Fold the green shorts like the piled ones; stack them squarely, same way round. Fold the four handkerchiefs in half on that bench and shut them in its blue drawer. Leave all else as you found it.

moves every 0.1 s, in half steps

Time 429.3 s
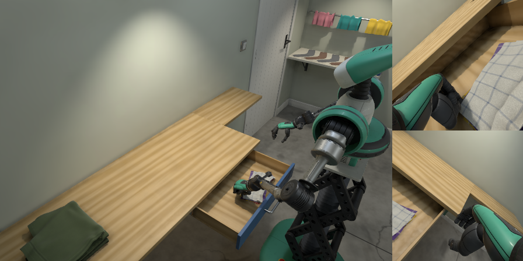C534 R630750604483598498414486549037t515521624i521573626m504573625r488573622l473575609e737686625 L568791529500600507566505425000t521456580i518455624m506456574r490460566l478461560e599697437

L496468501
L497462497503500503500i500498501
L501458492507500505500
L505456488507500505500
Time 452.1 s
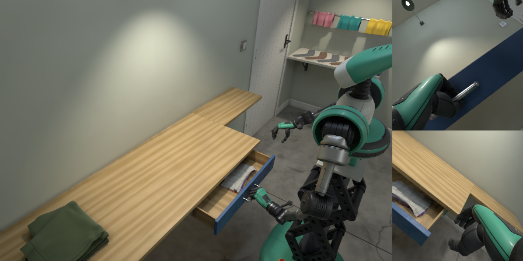C534 R631750604482598498414486549037t515521624i521573626m504573625r488573622l473575609e737686625 L580788529447556564535583457000t515462624i517453623m507454562r490457555l478458550e621713440

L462496529t501492497i501502499
L463496531t501489496i501505498m500501501r500500501l501500501
L463496531t502479491i502515492m500501503r500501502l501502503
L463496528t503473488i503520489m500501502l501501502
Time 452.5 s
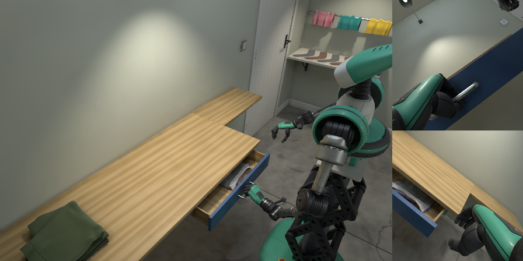C534 R631750604482598498414486549037t515521624i521573626m504573625r488573622l473575609e737686625 L574788534447556564535583457000t515462624i518453623m507455562r490457555l478458550e618714444

L463498528
L463498528t504473488r500499500
L463498528t504472488i504520489
L466498525
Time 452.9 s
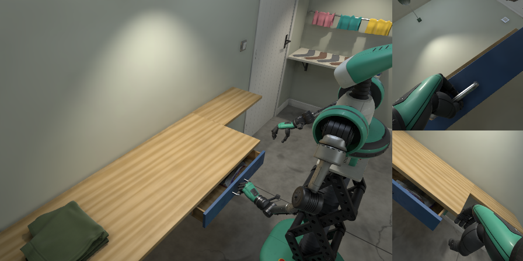C534 R631750604482598498414486549037t515521624i521573626m504573625r488573622l473575609e737686625 L567788540447556564535583457000t514462624i518453623m507455562r490457556l478458551e616715448

L469498523
L476498518
L482496512
hold
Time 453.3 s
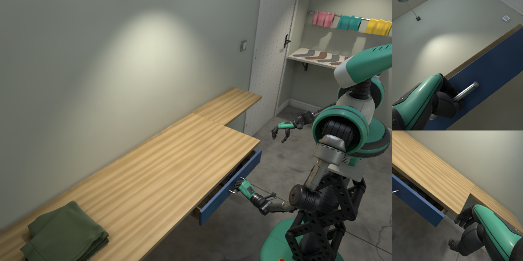C534 R631750604483598498414486549037t515521624i521573626m504573625r488573622l473575609e737686625 L563788543447556564535583457000t514462624i518454623m507455562r490457556l478458551e614716452

L494496505t504476490i504517491m500500499r500500499l500500499
Lt502485494i502508496
hold
Lt504476489i504516490m500501501l500500501
Lt504473488i503519489
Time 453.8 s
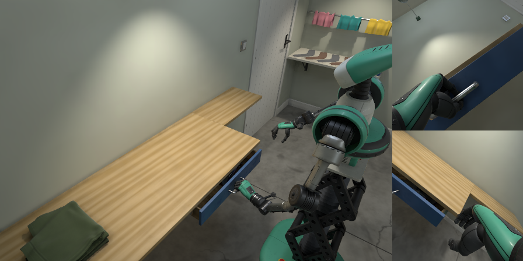C534 R630750604483598498414486548037t515521624i521573626m504573625r488573622l473575609e737686625 L563788543447556564535583457000t514462623i519453623m507455561r490457555l478458550e614716452

L493496504
L488498507i504519489m500500501
L486498509i504519489
L488498507t505473488i504520489
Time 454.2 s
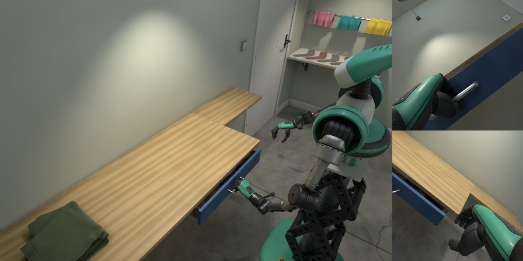C534 R631750604482598498414486549037t515521624i521573626m504573625r488573622l473575609e737686625 L561788544447556564535583457000t514462623i518454623m507455562r490457555l478458551e613716453

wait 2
L500500500
Li504519489
Lt504474488i504518489
hold
Lt505475488i505517489
Lt505476488
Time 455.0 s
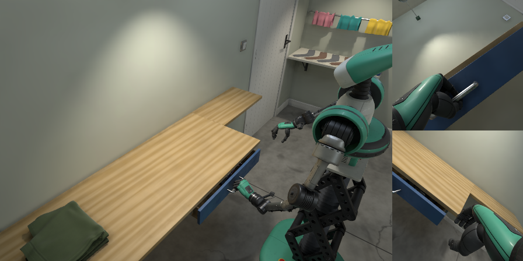C534 R630750604483598498414486549037t515521624i521573626m504573625r488573622l473575609e737686625 L561788544447556564535583457000t513461623i518453623m507454562r490457555l478458551e613717453

L497498503t504481491i504512493m500500502r500501502l501501501
L494498505t502495497i501498500m500500504r500501504l501502503
L489500509t501508500i500484503m500503508r500501506l500501505
L486500509t500512501i499481504m499502511r500502507l501502507
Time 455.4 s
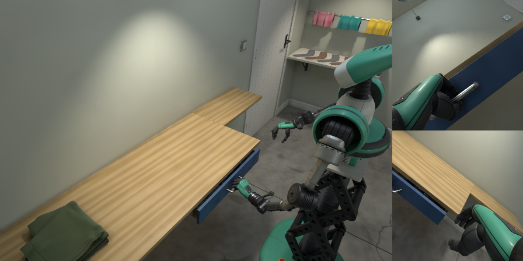C534 R631750604482598498414486548037t515521624i521573626m504573625r488573622l473575609e737686625 L560787545447555564535583457000t514463622i518450623m507455564r490458559l478460554e613717454

L488502510t501512502i499483504m499501511r500501503
L488502510t500505501i499488502m499500508r500500502
L489502512t501500501i499492502m500500507r500500502l500500501
L488502510t500497500i498494501m500500506
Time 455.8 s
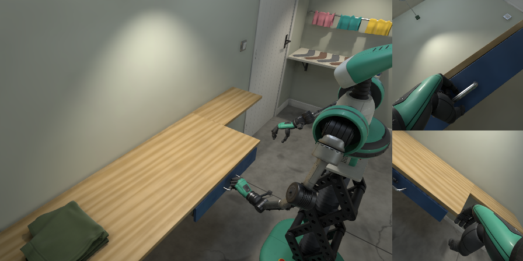C534 R631750604482598498414486548037t515521624i521573626m504573625r488573622l473575609e737686625 L558787546447556564535583457011t514472624i517435626m506457574r490459564l479461559e612717455

L488502510
L489502512t500498500i498497500r500500501
L489502512i498499500
L488504510t500499500i498500500m500499502
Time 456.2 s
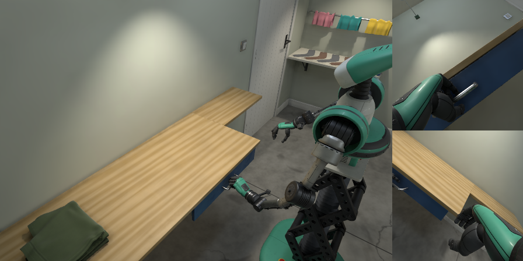C534 R631750604482598498414486548037t515521624i521573626m504573625r488573622l473575609e737686625 L556787548447555564535583457009t514470624i515436626m506457576r490459566l479461559e611717457

L498500501
L502502499i499499500m500500501
L500504500t501499500i499499500
Lm500500498
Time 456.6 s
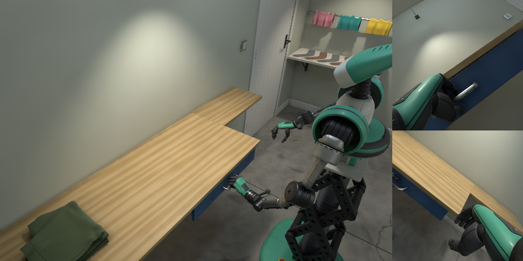C534 R630750604483598498414486549037t515521624i521573626m504573625r488573622l473575609e737686625 L556787548447556564535583457008t515469624i515437626m506456577r490459566l479461559e611717457

Lm500500498
Li499500500m500501498
Lt500502500i499498500m500501498
L500502497t500507500i499492500
L502500496i499491500m500501498
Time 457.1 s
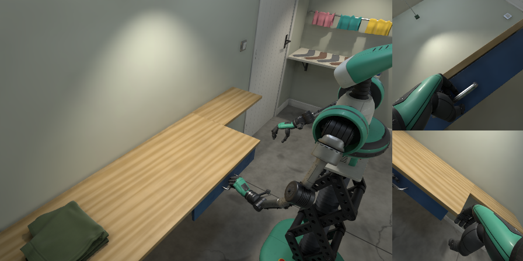C534 R631750604482598498414486549037t515521624i521573626m504573625r488573622l473575609e737686625 L556787548447556564535583457010t515471624i515436625m506456575r490459566l479461559e611717457

L505498493i499491500
L506492492m500501499
L510490490m500500501
L511488488i500499500
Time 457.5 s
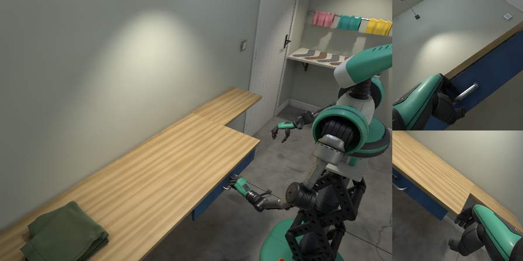C534 R630750604483598498414486549037t515521624i521573626m504573625r488573622l473575609e737686625 L558786546447556564535583457019t515476624i514427625m506457574r490459566l479461559e612716454

L513488487i501500501
L513488484
L511488485
L511488485i500501500
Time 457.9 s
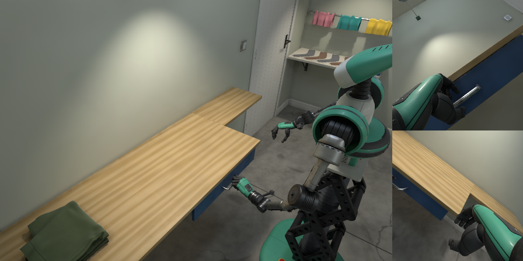C534 R630750604483598498414486549037t515521624i521573626m504573625r488573622l473575609e737686625 L560784543447556564535583456019t515476624i515426626m506457574r490459566l479461559e612714450

L511488488
L511490488
L508492491
L505494493
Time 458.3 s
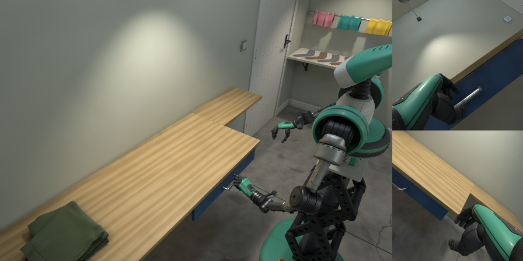C534 R630750604483598498414486549037t515521624i521573626m504573625r488573622l473575609e737686625 L562782541447556564535583457019t515476624i515427626m506457574r490459566l479461559e613713446

L503496495
hold
hold
Rm500501500r500501500l500501500 Lt500501501i500499500
Rt500494500i500506499m500506500r500507500l500506500 L502498499t500507501i500493500
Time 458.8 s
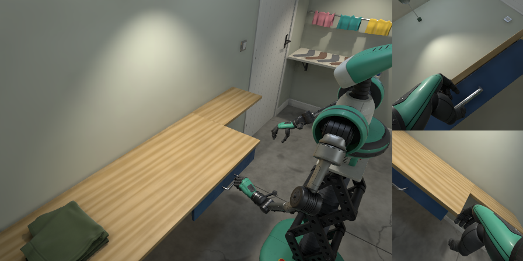C534 R630750604483598498414486549037t515521624i521573626m504573625r488573622l473575610e737686625 L563781540447556564535583457020t515476624i515427626m506457574r490459566l479461559e613712445

R502500499t500488500i500512499m500512500r500512500l500510500 L505496493t500512500i500488499
R504500499501500502500t500484500i500516500m500516500r500514500l500514499 L508494488499500498500t500516500i500485500
R504500499t500483500i500517500m500517500r500517499l500514497 L513492484t500518500i500484500
R504500499503500503500t500482500i500516500m500517500r500516499l500514495 L515490480497498497500t500518500i500484499
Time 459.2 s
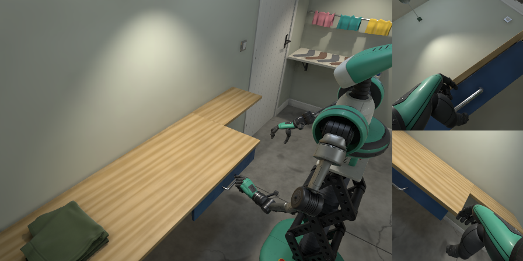C534 R631750604482598498414485548070t515505624i521590625m504590625r488589622l472592608e738686625 L564780538448557564536582456045t515493625i515409626m506456574r490459566l479461559e613711443

R507500499t500483498i500513499m500516500r500515500l500512494 L517488476t500518499i500485498
R507502499501500504500 L517488476496498498500t500513498i500489497
R506502498t500495499i500505499r500507500l499506497 L518488478
R506502498501500502500l499504498 L518488478497500497500i500498499
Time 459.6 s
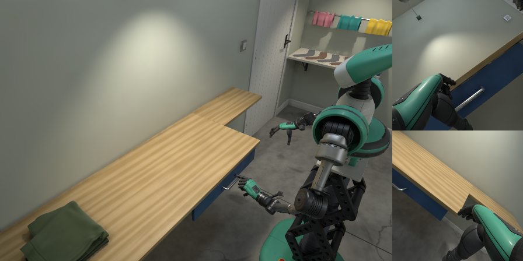C534 R632751604479598499414482548096t515488623i521603624m504606625r488605622l473601604e739685625 L568778533448559562538581455070t515511623i515395624m506456574r490459566l479461559e614708437

R506500498501502502500i500502500 L516488479497500497500
R507500499503502503500i500501500 L515488477
R507500499 L518488478499498498500i500498499
R507500499503500503500 L517486476497498497500
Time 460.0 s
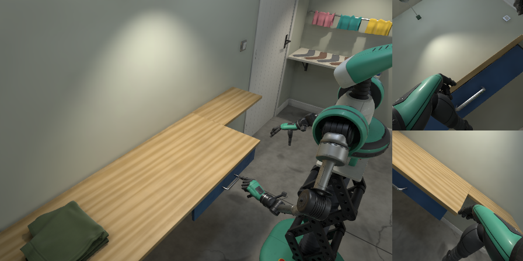C534 R634751603478598501415480549096t515488623i521606624m504606625r488607622l472604602e740684625 L571776528449561560539579454070t515512623i515397625m506456574r490459566l479461559e614704432

R504500499 L517488476
R504502499503500503500 L517488476496500498500
R506502498 L518488478
R507502499500500503500 L518488478497498497500
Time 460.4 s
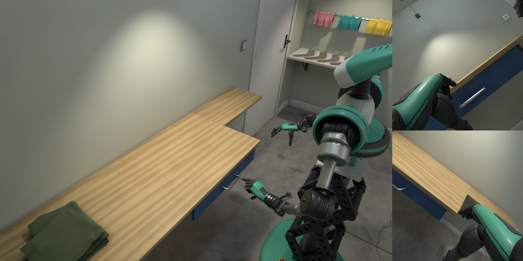C534 R634751603476597502415478548096t515488623i521606624m504606625r488607622l472604602e741684624 L574773524449563559541578452069t515512623i515399625m506456574r490459566l479461559e614699427

R507500499501500504500 L516488479497498497500
R506500501 L515490480
R504500499501500502500 L513490481499500498500
R503500500 L510492487499500498500
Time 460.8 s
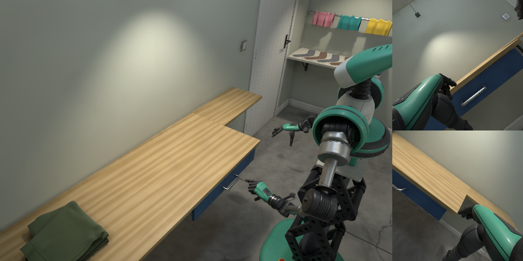C534 R636751603474597503416476548096t515488623i521606624m504606625r488607622l472604602e742683624 L578771519450565557543576451069t515512623i515399625m506456574r490459566l479461559e614695424

R502500499501500502500 L505494491
R502500499
L502500499
hold
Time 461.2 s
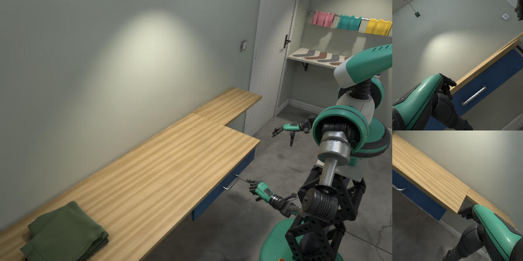C534 R636751603473596503416475548096t515488623i521606624m504606625r488607622l472604602e743683624 L579770518450566557543576451069t515512623i515399625m506456574r490459566l479461559e614694423

hold
hold
hold
hold
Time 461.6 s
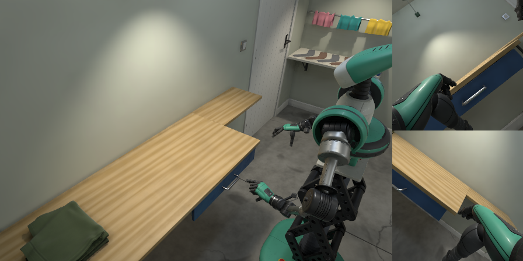C534 R636751603473596503416475548096t515488623i521606624m504606625r488607622l472604602e743683624 L579771518450565557543576451069t515512623i515399625m506456574r490459566l479461559e614694423

hold
hold
hold
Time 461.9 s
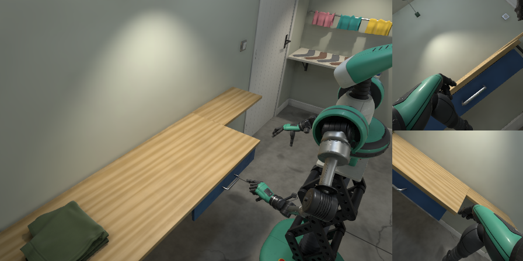C534 R636751603473596503416475548096t515488623i521606624m504606625r488607622l472604602e743683624 L579771518450565557543576451069t515512623i515399625m506456574r490459566l479461559e614694423

hold
hold
hold
hold
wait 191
done
